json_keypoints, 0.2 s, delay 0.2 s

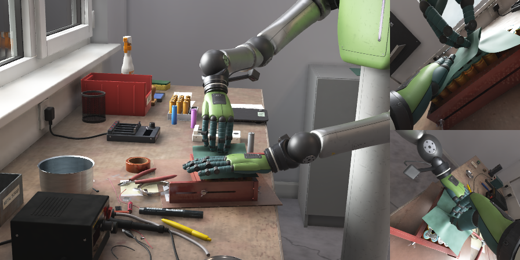R 657 88 95, 1 3 -100, 42 90 4, 0, tips 15 40 124, 21 53 126, 4 54 125, -13 51 122, -28 52 109. L 710 166 12, 41 -25 -88, -76 45 -48, 29, tips 56 -104 74, 27 -143 97, 4 -154 102, -17 -145 97, -40 -123 85. Camera 1429 1231 529, -50 -82 -27, -86 51 3
{"right": {"points": [655.0, 83.8, 215.1, 652.3, 79.0, 94.8, 660.8, 97.1, 95.5], "thumb": [14.7, 39.5, 123.6], "index": [20.9, 53.1, 125.5], "middle": [4.5, 54.5, 124.7], "ring": [-12.8, 50.6, 121.9], "little": [-28.3, 52.0, 109.3]}, "left": {"points": [661.4, 195.2, 117.5, 691.6, 176.8, 0.2, 729.1, 154.7, 23.8], "thumb": [56.4, -104.0, 73.9], "index": [26.7, -143.4, 96.7], "middle": [4.5, -153.5, 102.0], "ring": [-17.3, -144.9, 97.1], "little": [-40.0, -123.2, 85.0]}}

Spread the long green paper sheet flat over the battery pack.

{"right": {"points": [657.8, 74.3, 210.0, 653.1, 64.9, 88.3, 672.6, 106.5, 93.1], "thumb": [14.8, 26.2, 124.6], "index": [21.0, 66.9, 125.4], "middle": [4.5, 67.2, 125.4], "ring": [-13.2, 68.8, 122.3], "little": [-27.6, 68.6, 109.5]}, "left": {"points": [659.1, 195.4, 110.6, 689.3, 177.5, -6.8, 726.9, 155.2, 16.8], "thumb": [55.1, -103.9, 74.5], "index": [27.2, -143.1, 97.2], "middle": [4.3, -153.0, 101.8], "ring": [-17.2, -144.9, 97.9], "little": [-39.5, -122.6, 85.2]}}
